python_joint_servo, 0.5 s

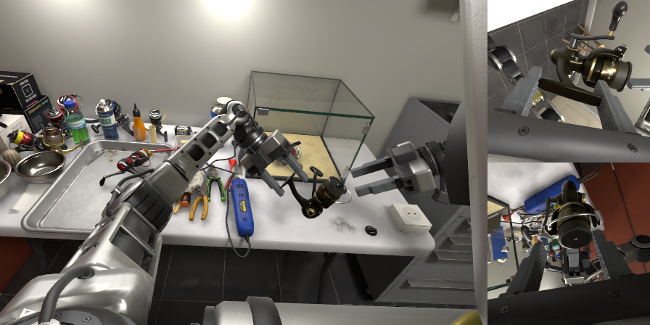R joints 75 66 -77 109 -58 52 -47, 443 -149 240, 15 78 -61, -97 22 4, 55. L joints 59 14 -46 64 -80 94 -156, 476 -13 189, -37 -72 -59, -13 -59 80, 63. Torso joints 378. Camera 35 144 579, 79 -7 -61, -1 -100 10
right.servo_j([1.313, 1.159, -1.338, 1.902, -1.019, 0.913, -0.819])
right.gripper.move(0.055)
left.servo_j([1.037, 0.239, -0.805, 1.122, -1.390, 1.638, -2.726])
left.gripper.move(0.063)
torso.move(0.378)

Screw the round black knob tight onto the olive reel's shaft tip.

right.servo_j([1.481, 1.071, -1.467, 1.615, -1.286, 1.319, -0.948])
right.gripper.move(0.044)
left.servo_j([1.037, 0.239, -0.802, 1.121, -1.385, 1.638, -2.727])
left.gripper.move(0.053)
